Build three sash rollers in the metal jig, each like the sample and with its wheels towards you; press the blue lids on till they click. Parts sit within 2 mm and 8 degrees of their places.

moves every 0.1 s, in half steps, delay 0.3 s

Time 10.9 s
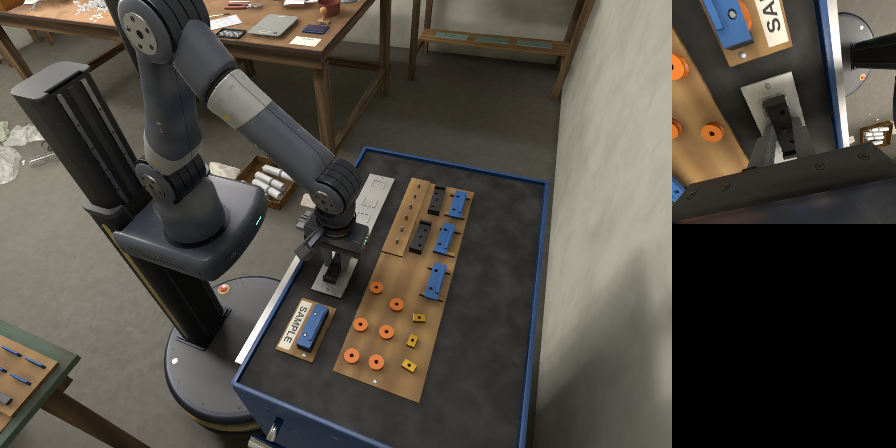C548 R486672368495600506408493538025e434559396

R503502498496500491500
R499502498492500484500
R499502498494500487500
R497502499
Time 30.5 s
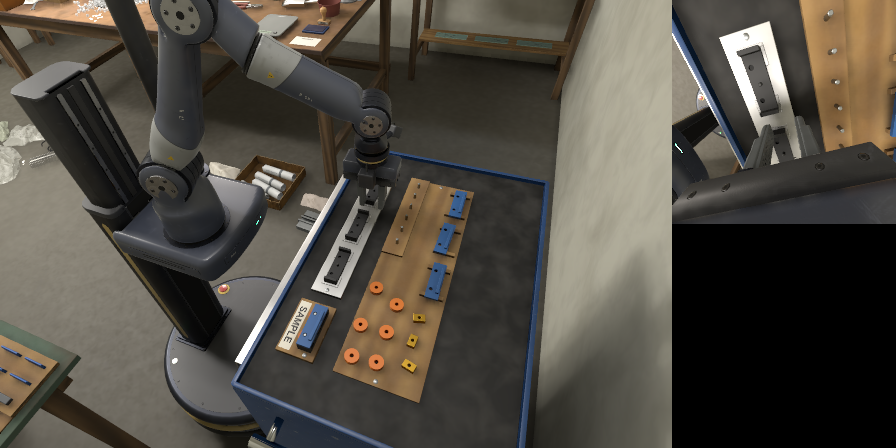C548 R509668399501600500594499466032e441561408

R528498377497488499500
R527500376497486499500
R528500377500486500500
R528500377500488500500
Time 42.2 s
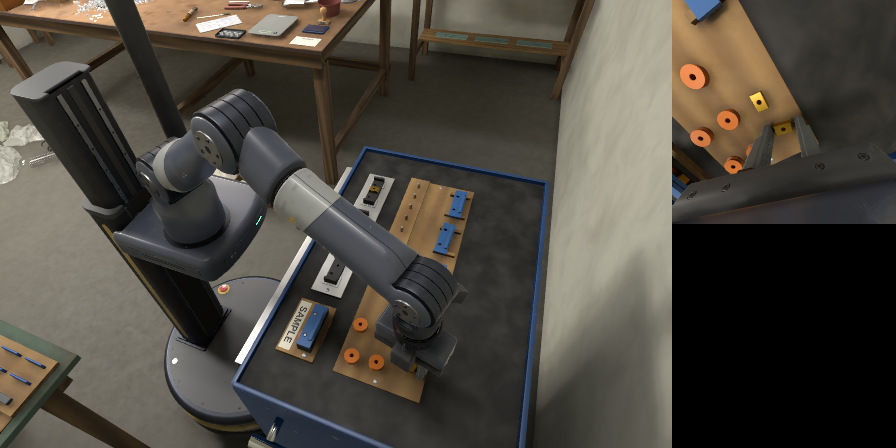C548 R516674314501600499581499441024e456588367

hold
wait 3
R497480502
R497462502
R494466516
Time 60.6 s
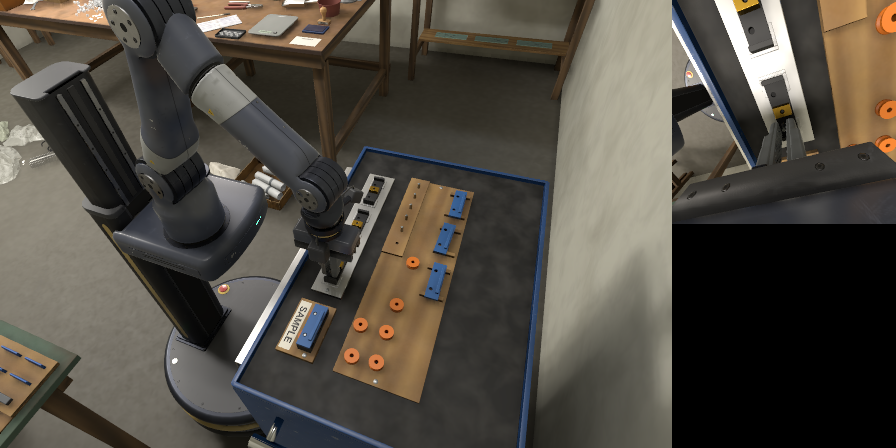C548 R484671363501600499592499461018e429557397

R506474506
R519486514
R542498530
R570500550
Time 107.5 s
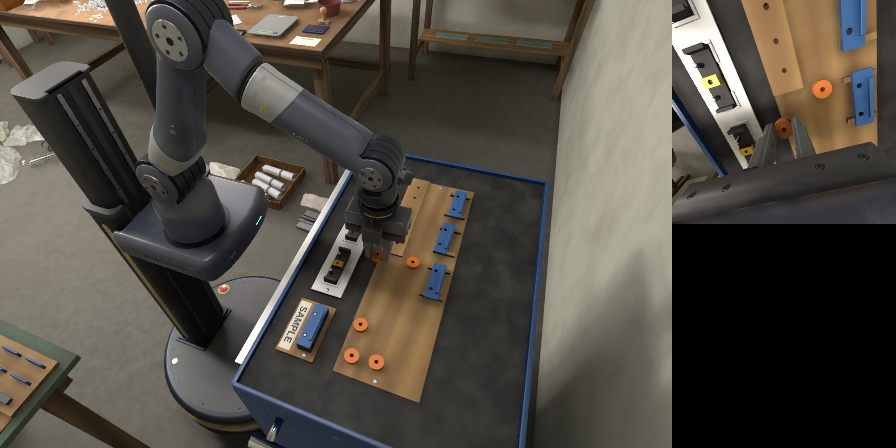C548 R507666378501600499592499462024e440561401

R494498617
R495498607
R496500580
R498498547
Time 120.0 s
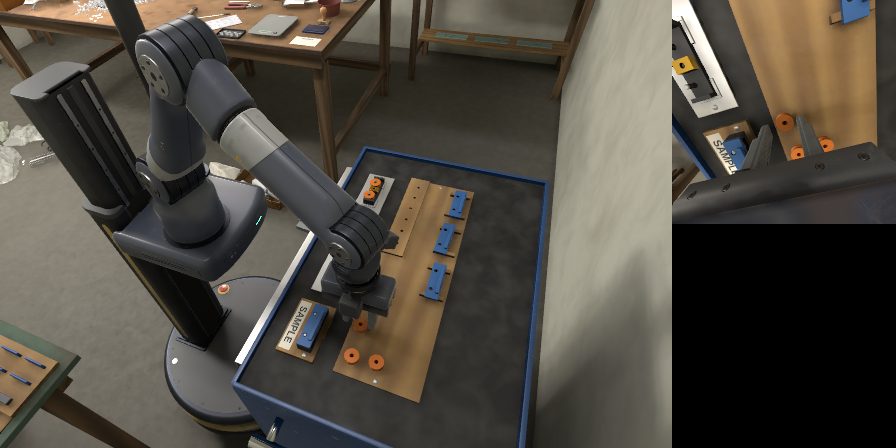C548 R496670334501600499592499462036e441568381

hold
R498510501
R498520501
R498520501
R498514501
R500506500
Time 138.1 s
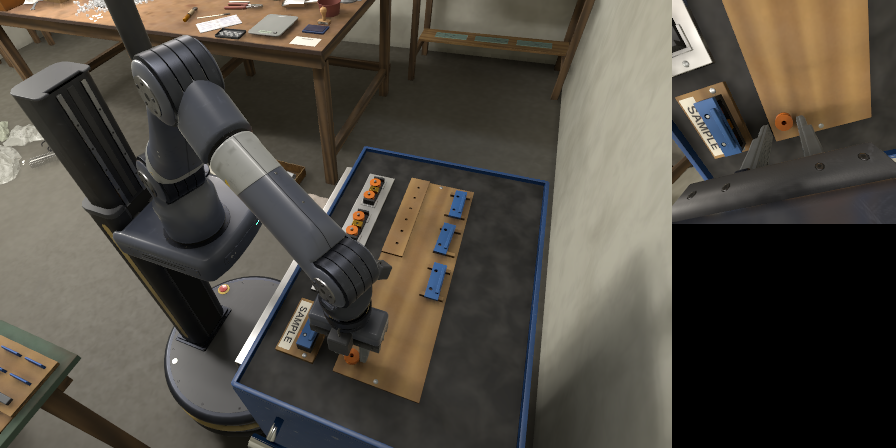C548 R492670320501600499592499462036e440571374

hold
hold
R498498501500500500478
hold
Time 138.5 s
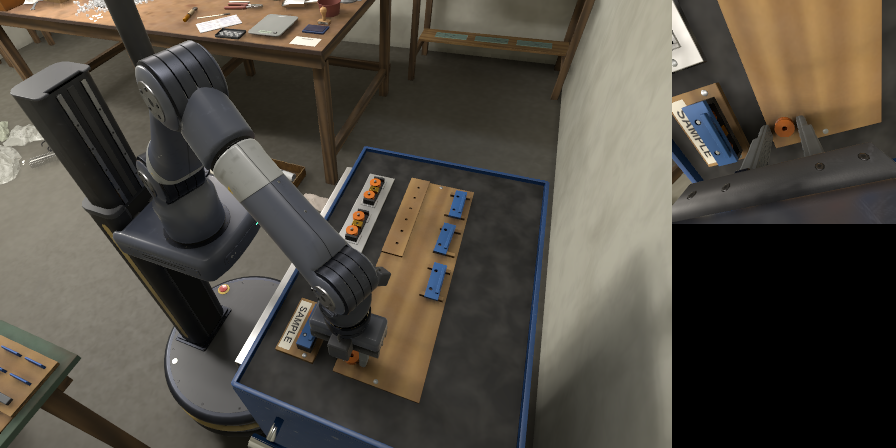C548 R492674320501600499592499462036e441572373

hold
hold
hold
hold
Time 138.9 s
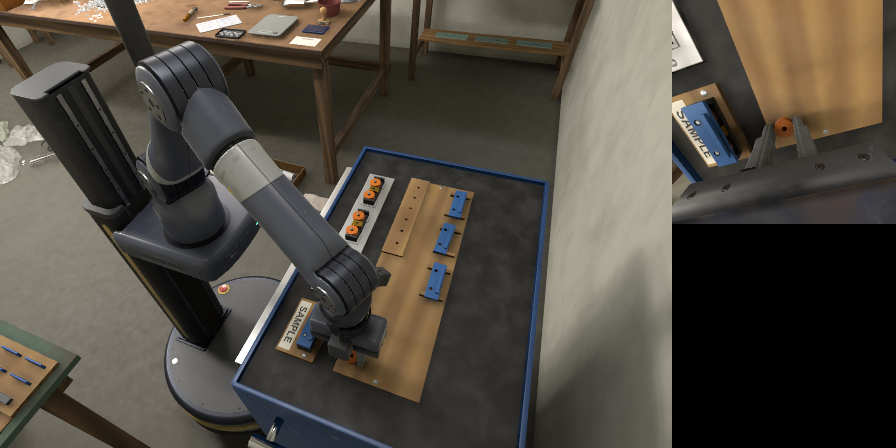C548 R492674320501600499592499462025e441572373

R498480501
R498462504
R496462515
R493476533
R486484565
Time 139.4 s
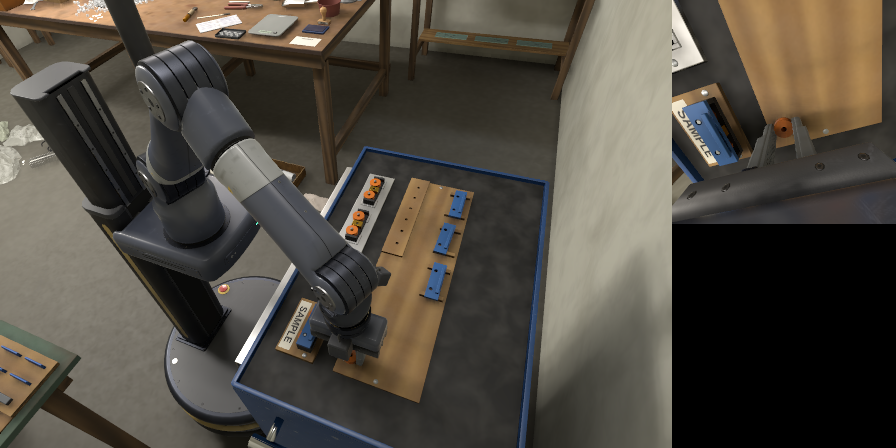C548 R492670320501600499592499462025e440571374

R480488593
R477492605
R476498610
R476500608
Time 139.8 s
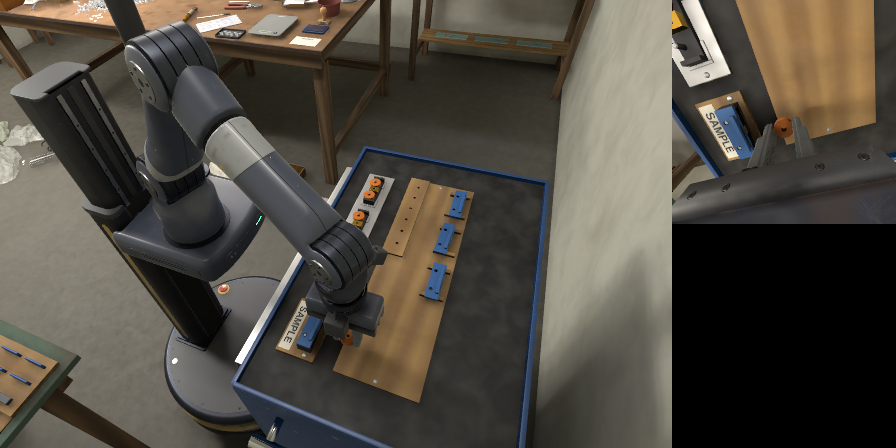C548 R490667330501600499592499462025e435564383

R478500599
R483500574
R490498543
R495498521
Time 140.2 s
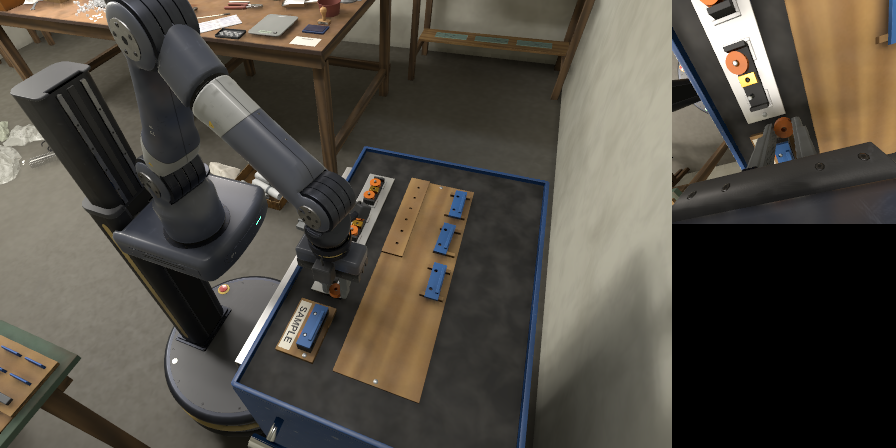C548 R485666354501600499592499462025e428557396

R499500506500500500500
hold
R499500498
hold
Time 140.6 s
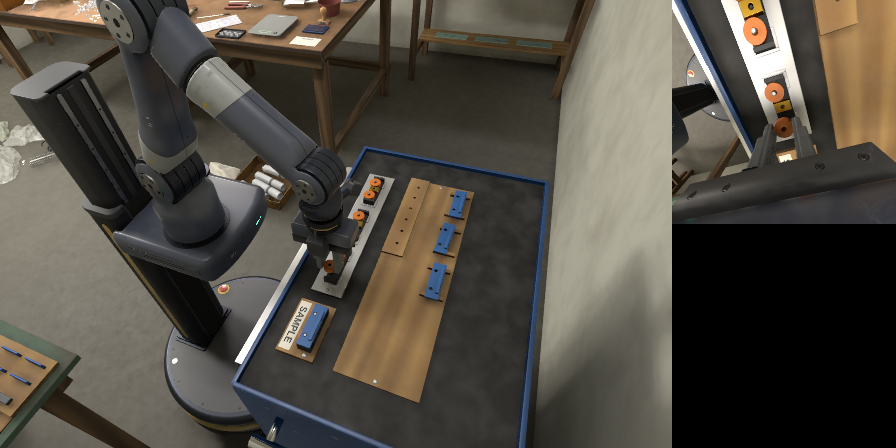C548 R483666363501600499592499462025e426556399

hold
hold
R499498498
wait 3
R497502499
R498506501
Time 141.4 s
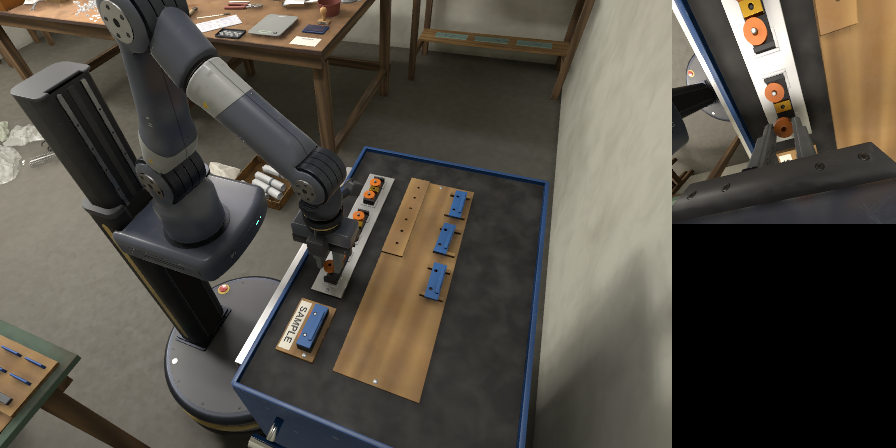C548 R484666363501600499592499462025e426556399

R500510500
R500510500
R499510498
R499510498
R498510501
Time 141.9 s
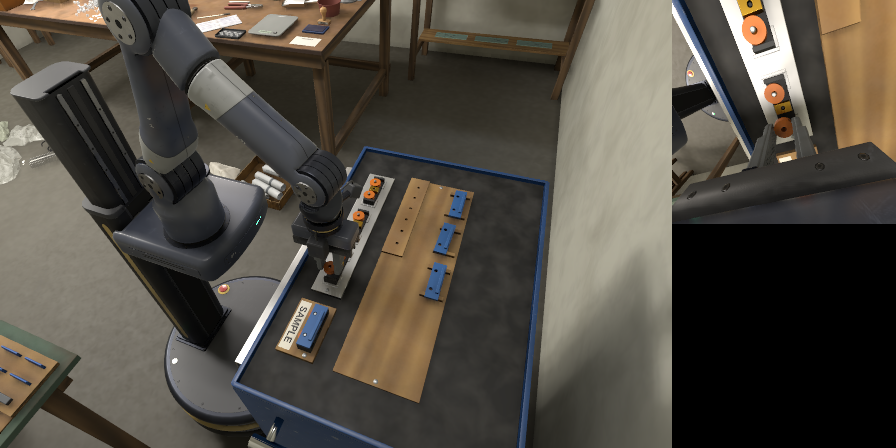C548 R484668363501600499592499462025e427557398

R498510501
R500508500
R499508498
hold
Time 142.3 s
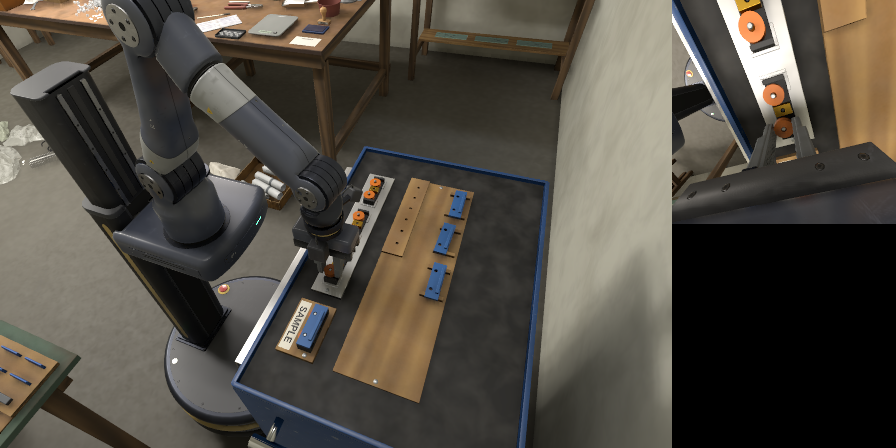C548 R483671363501600499592499462025e428557397

hold
hold
R498502501500500500511
hold
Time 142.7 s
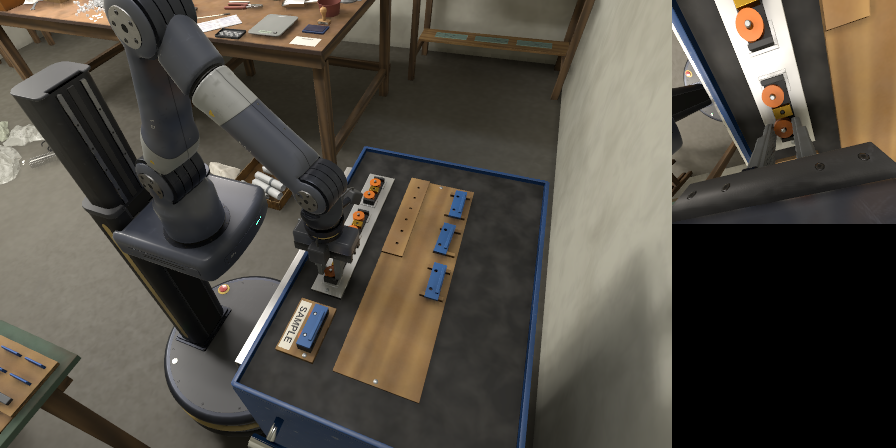C548 R484672363501600499592499462025e429557397

hold
hold
R499496498
R499478498
R500464500
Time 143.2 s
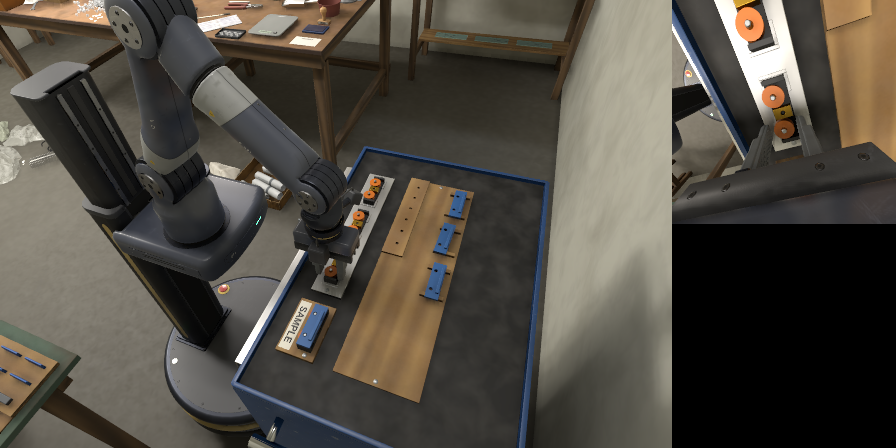C548 R484672363501600499592499462036e429558397

R512474499
R531490496
R559500491
R583500487
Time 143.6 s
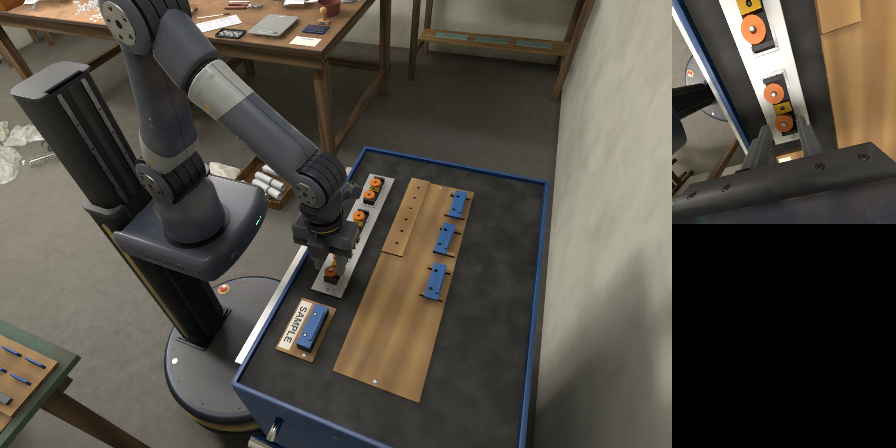C548 R485667363501600499592499462036e427557398

R598500487
R599500486
R600500488
R602500487
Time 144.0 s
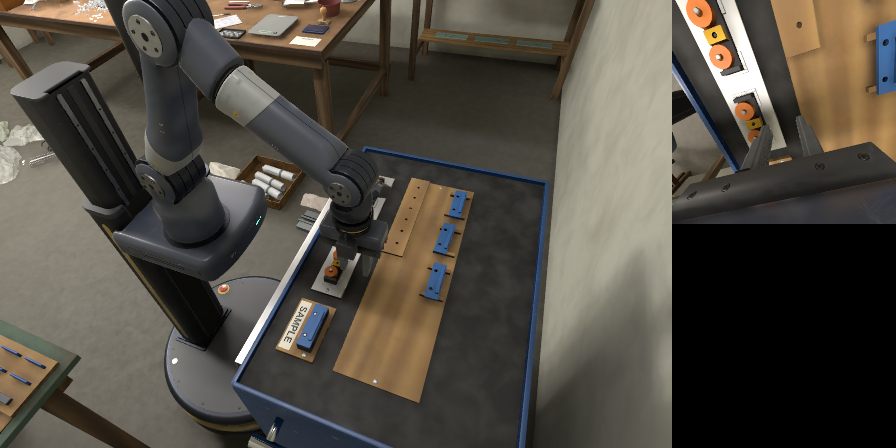C548 R501667360500600499592499462036e439562394

R598502487
R592504486
R567506491
R539504493
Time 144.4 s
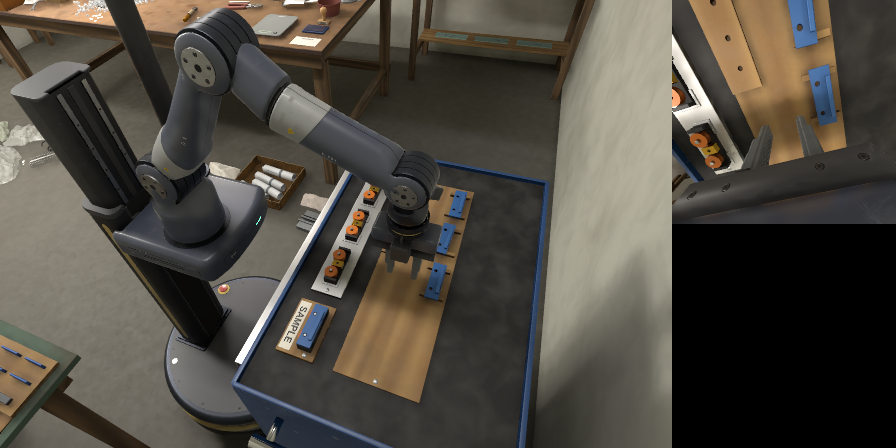C548 R524667357500600499592500462036e454573390

R517500496
hold
hold
hold
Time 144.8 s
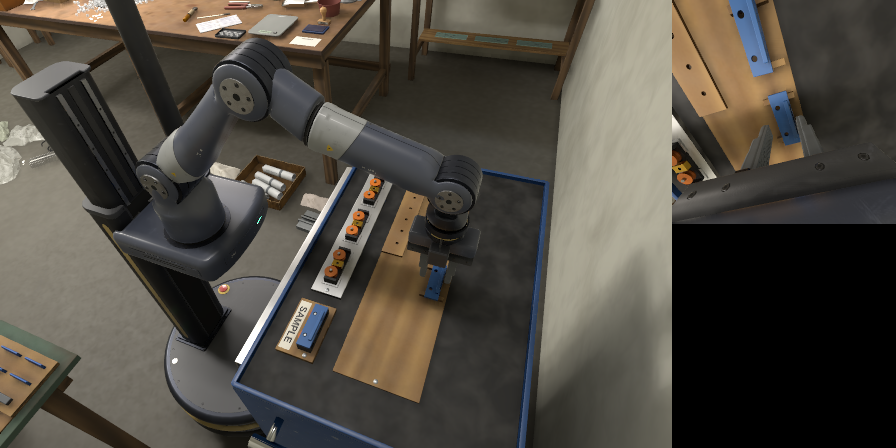C548 R534668355500600499592499462036e461580388

hold
R498510501
R498520501
R497520499
R497514499
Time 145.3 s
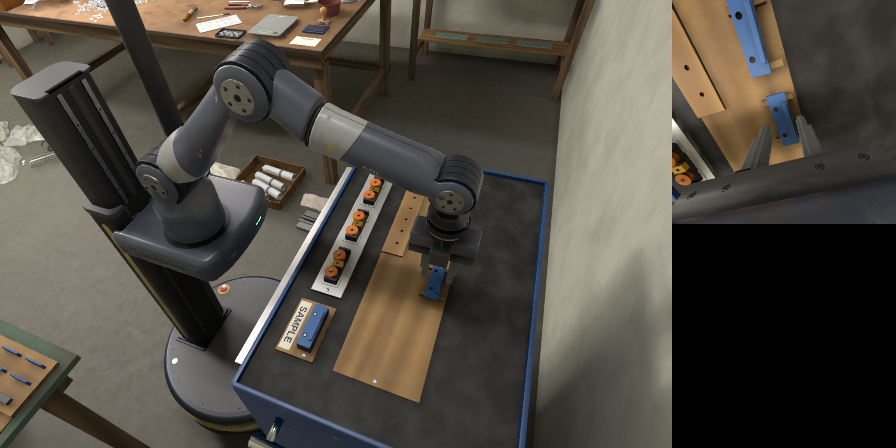C548 R534668355501600499592499462036e462581388

R497508499
hold
hold
R498498501500500500478
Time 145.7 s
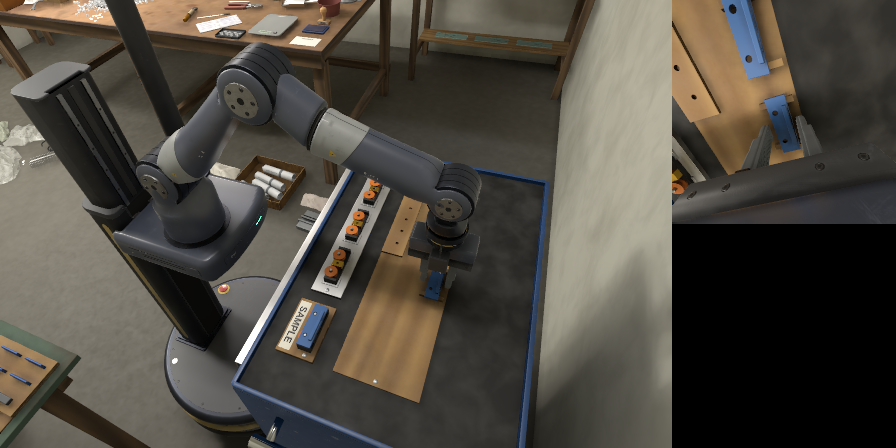C548 R534673356501600499592499462036e462582388

hold
hold
hold
hold
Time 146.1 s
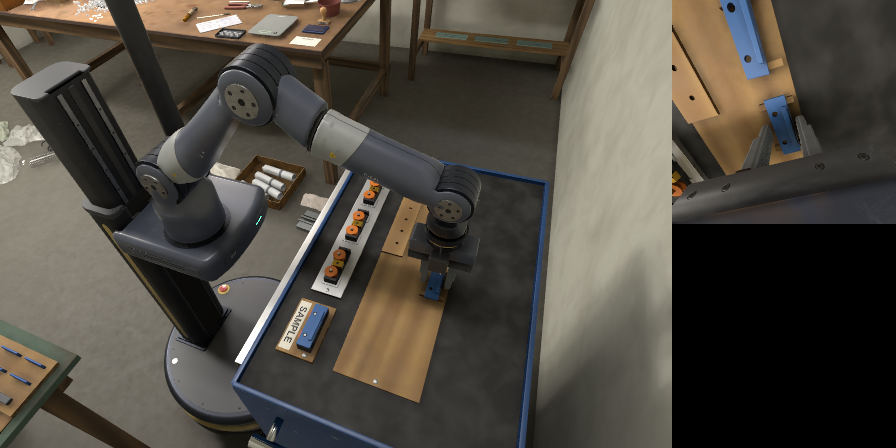C548 R534673356501600499592499462026e463582388

hold
R497478499
R494462499
R481468503
R461488510
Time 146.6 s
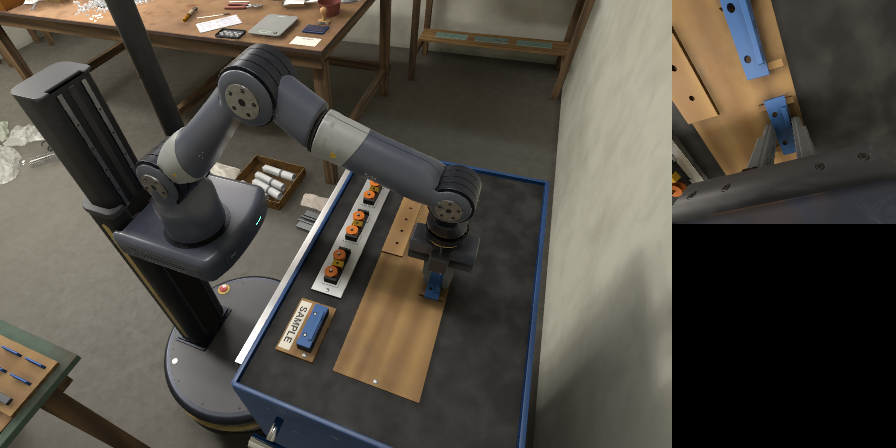C548 R534672356501600499592499462025e462581388

R427494518
R397492523
R379492528
R374496532
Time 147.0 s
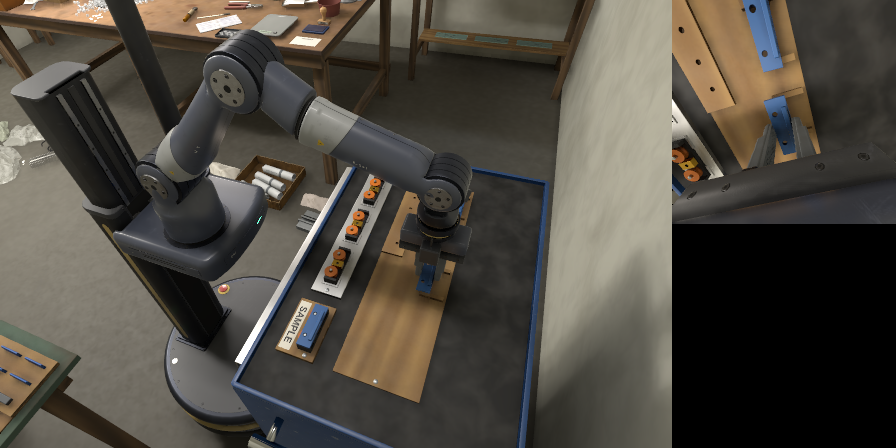C548 R523667358501600499592499462025e455574390

R379498531
R385500527
R415500521
R448500513
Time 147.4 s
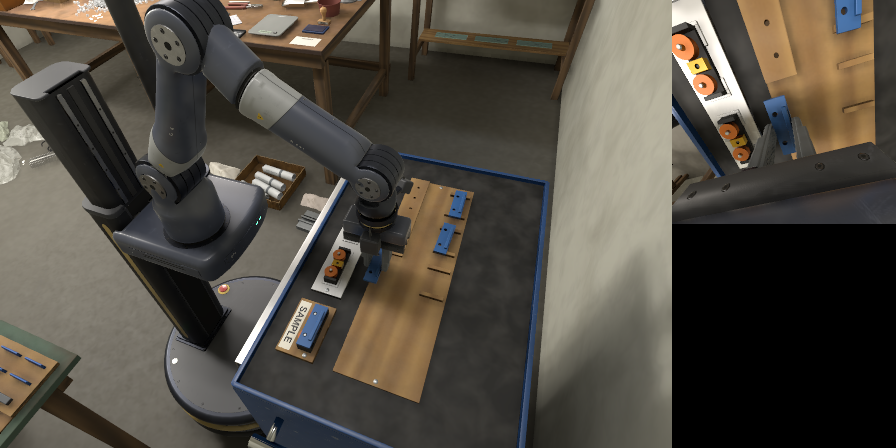C548 R497667365501600499592498462025e436560397

R476500504
hold
hold
hold
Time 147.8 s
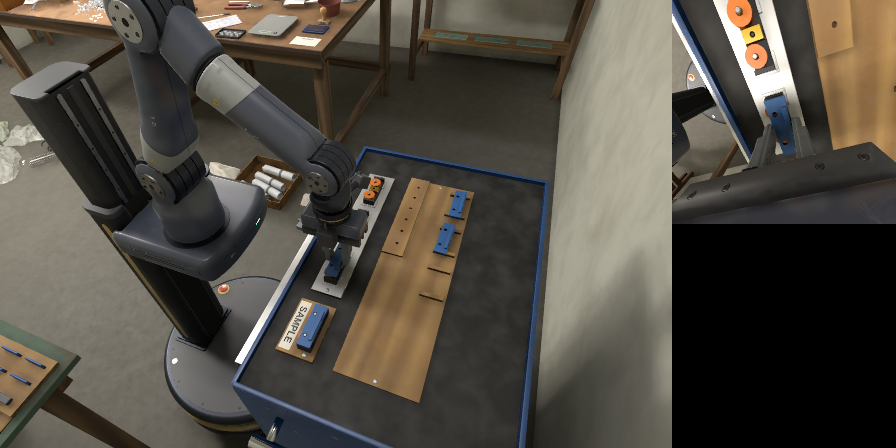C548 R487667367501600499592499462025e428556400

R500504500
R500508500
R500510500
R500510500
